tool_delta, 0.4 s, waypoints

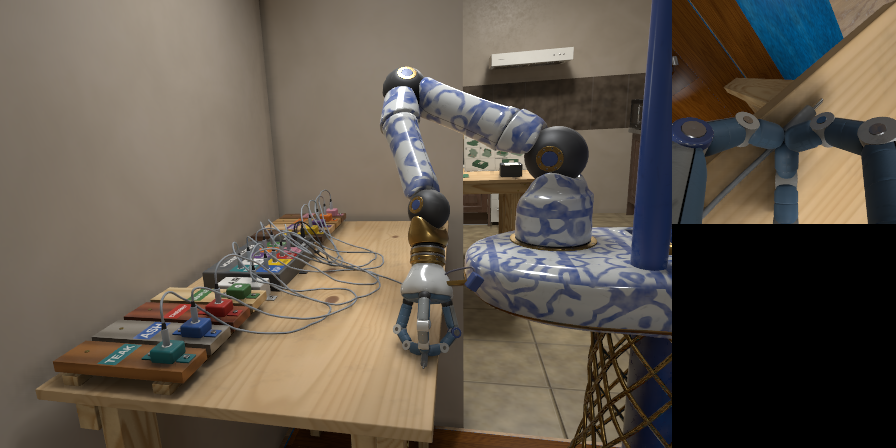R 120 391 693, -14 84 -52, -95 -27 -18, 3, tips 0 -9 132, 8 5 129, -8 7 132. Base. Camera 395, -1 23 97, 100 6 0

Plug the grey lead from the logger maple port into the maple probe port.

R521512463500500500497t500503498i499499501m503496497 B500500500
